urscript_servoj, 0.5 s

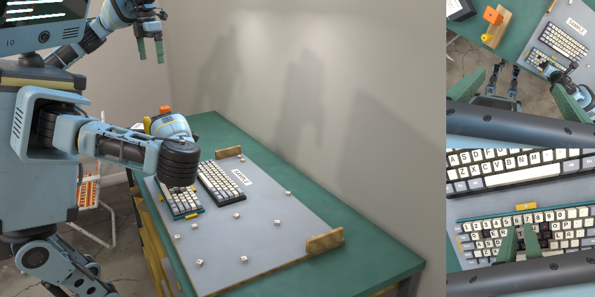R joints 83 62 -81 132 65 -88 83, 372 -261 934, 16 -4 -99, -23 -97 0, 14. L joints 135 -7 -73 57 -71 115 -107, 427 -70 1316, 0 0 -100, 0 -100 0, 110. Torso joints 479. Base. Camera -163 -1145 1516, 58 70 -43, 75 -66 -5
servoj([1.4517, 1.0766, -1.4051, 2.3084, 1.1395, -1.5370, 1.4551]) # right
rq_move(223) # right
servoj([2.3583, -0.1218, -1.2762, 0.9954, -1.2423, 2.0089, -1.8726]) # left
rq_move(0) # left
set_torso([0.479])
set_base([0.000, 0.000, 0.0000])

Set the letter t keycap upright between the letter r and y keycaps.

servoj([1.4420, 1.0212, -1.4028, 2.2821, 1.1277, -1.5599, 1.5493]) # right
rq_move(232) # right
servoj([2.3575, -0.1209, -1.2762, 0.9966, -1.2421, 2.0083, -1.8723]) # left
